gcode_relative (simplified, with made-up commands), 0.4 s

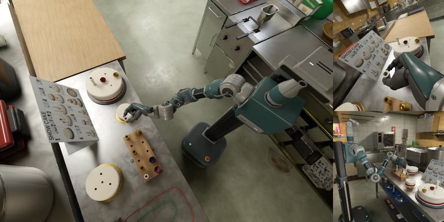R 497 -486 1054, 81 -25 -53, -30 -95 0, 8, tips 15 29 124, 16 60 125, 6 45 63, -10 42 56, -22 42 51. Base. Camera 619 -181 1822, -35 -21 -91, -65 75 8

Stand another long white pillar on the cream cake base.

G91 G1 X-41.5 Y-87.5 Z-7.4 A-0.2 B-0.1 C-5.7 S0.0
